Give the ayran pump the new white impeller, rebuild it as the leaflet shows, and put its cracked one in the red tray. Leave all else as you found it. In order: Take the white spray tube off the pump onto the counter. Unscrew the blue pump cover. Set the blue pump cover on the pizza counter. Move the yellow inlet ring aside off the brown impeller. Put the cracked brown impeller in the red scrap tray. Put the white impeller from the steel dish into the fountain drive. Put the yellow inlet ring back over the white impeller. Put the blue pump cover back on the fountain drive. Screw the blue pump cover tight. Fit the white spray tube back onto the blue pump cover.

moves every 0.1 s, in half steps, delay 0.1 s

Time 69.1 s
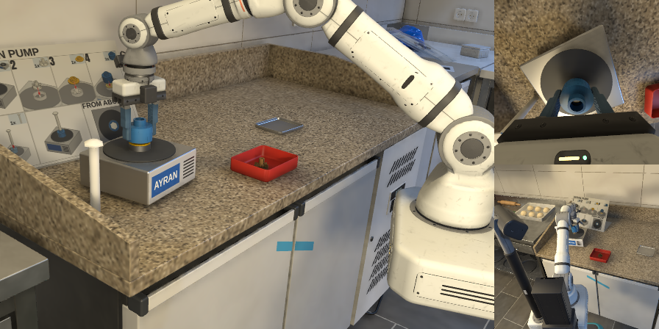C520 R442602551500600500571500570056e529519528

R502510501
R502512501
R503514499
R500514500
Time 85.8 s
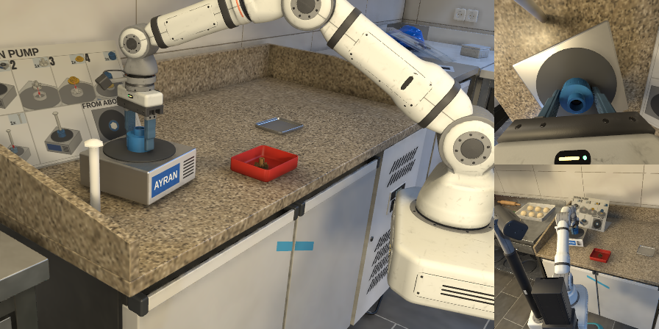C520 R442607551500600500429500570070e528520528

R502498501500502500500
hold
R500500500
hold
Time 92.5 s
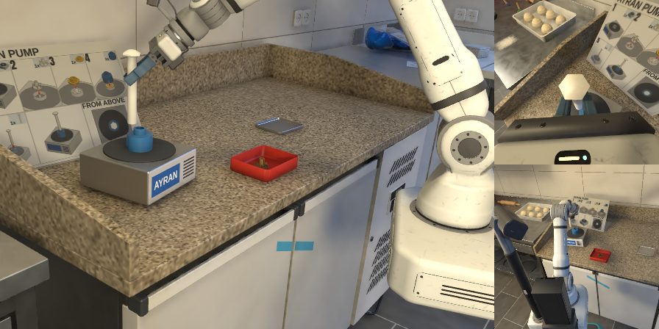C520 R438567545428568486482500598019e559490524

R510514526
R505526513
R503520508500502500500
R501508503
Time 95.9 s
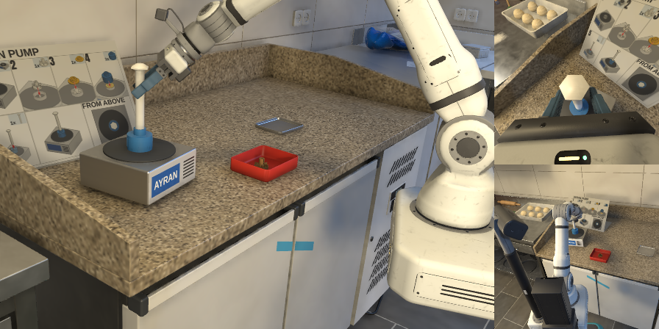C520 R440576551427568489485500599050e558491527

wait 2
R521480503500500500540
R541460505
R559446509
R568446511
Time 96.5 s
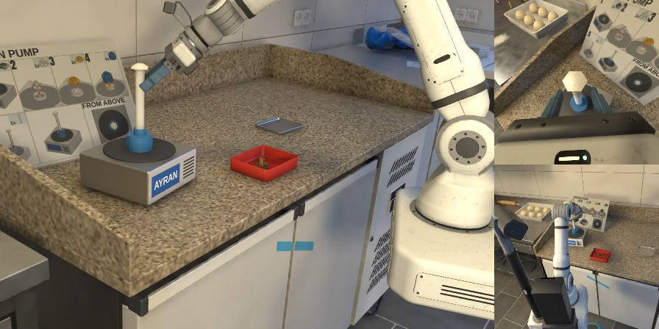C520 R447569552427568489485500599062e566487525

R579452514
R590456514
R583466511
R564476509
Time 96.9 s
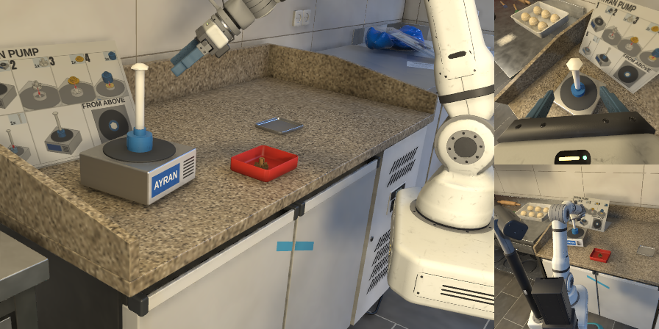C520 R464560554427568489485500599090e581480521

R535490505
R512496503
R500500500
hold
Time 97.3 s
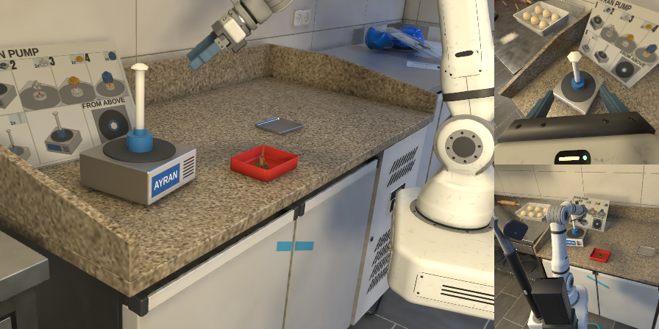C520 R469558555427568489485500599090e585479520

hold
hold
hold
hold
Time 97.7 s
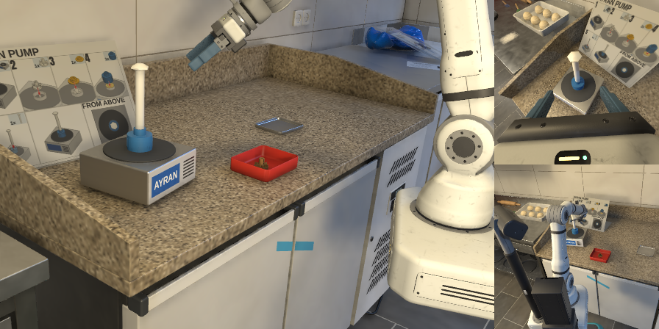C520 R469558555427568489485500599090e585479520

hold
hold
hold
hold
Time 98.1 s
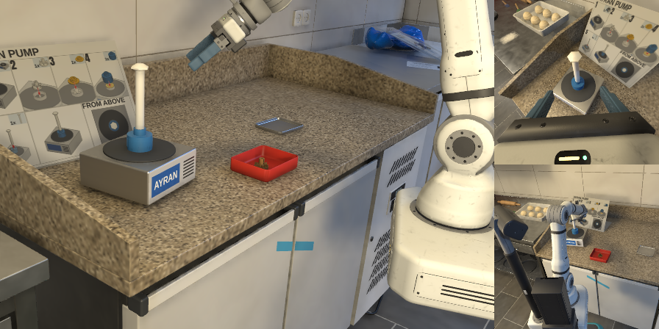C520 R469558555427568489485500599090e585479520

done
